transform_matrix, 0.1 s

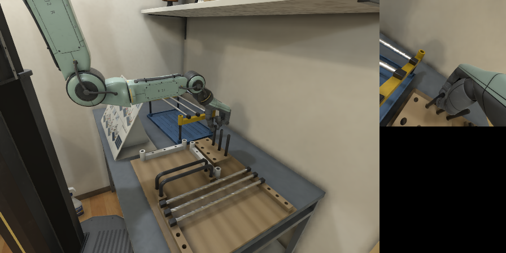R 594 171 125, 6 2 -100, 94 33 6, 0, tips 19 42 148, 22 69 149, 8 52 86, -13 48 77. Base. Camera 365 -568 524, 13 88 -46, 99 -12 5
matrix: -0.327 0.943 0.061 0.594 0.945 0.327 0.020 0.171 -0.001 0.064 -0.998 0.125; gripper: 0.000; thumb: 0.019 0.042 0.148; index: 0.022 0.069 0.149; middle: 0.008 0.052 0.086; ring: -0.013 0.048 0.077
base: 0.000 0.000 0.000

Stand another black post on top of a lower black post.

matrix: -0.327 0.943 0.061 0.594 0.945 0.327 0.020 0.171 -0.001 0.064 -0.998 0.129; thumb: 0.021 0.054 0.144; index: 0.023 0.058 0.146; middle: 0.008 0.052 0.082; ring: -0.013 0.048 0.073
